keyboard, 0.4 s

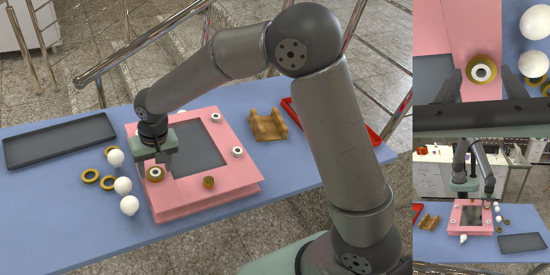R -81 673 534, 0 100 0, -92 0 -39, 58. Base. Camera 1626, 6 71 70, 100 -8 0

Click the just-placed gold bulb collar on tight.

> f10
